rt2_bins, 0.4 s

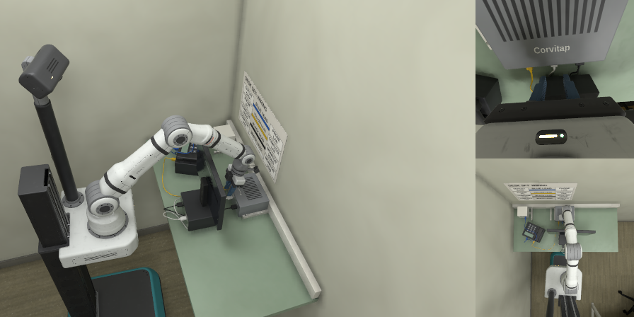R 603 68 98, -28 -2 -96, 6 -100 1, 34. Base. Camera 187 -1031 1458, 27 66 -70, 96 -28 10

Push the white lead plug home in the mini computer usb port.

0 129 128 137 128 127 128 177 128 128 128
